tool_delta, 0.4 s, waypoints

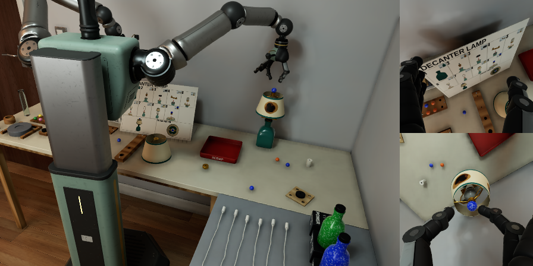R 387 432 1373, 0 100 0, -70 0 71, 37, tips 0 -28 145, 23 102 129, 0 26 147, -23 102 129. L -298 443 1509, 38 82 43, 75 0 -66, 126, tips 0 76 145, 23 -74 147, 0 -74 147, -23 -74 147. Base. Camera 826, 2 48 88, 100 -5 0

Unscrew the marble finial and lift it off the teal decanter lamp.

R500499500500500500501t500500500i500500500m500500500r500500500 L500501499500500500500 B513498506
